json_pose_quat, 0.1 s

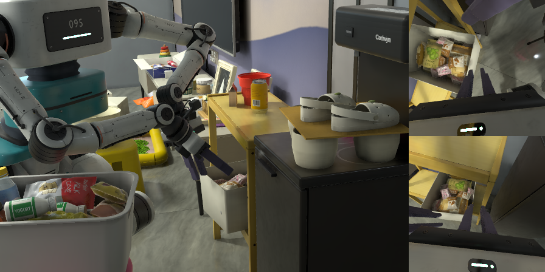R 461 204 530, 39 59 -70, 81 -58 -4, 22. L 337 254 474, 29 10 -95, -23 -96 -17, 22. Camera 1190 -1007 1071, -52 80 -30, 84 54 -5
{"right": {"position": [0.461, 0.204, 0.530], "rotation": [0.193, -0.825, -0.414, -0.333], "gripper": 0.022}, "left": {"position": [0.337, 0.254, 0.474], "rotation": [0.068, -0.980, 0.125, -0.137], "gripper": 0.022}}

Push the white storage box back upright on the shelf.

{"right": {"position": [0.465, 0.170, 0.552], "rotation": [0.194, -0.825, -0.414, -0.331]}, "left": {"position": [0.326, 0.255, 0.449], "rotation": [0.088, -0.983, 0.080, -0.137]}}
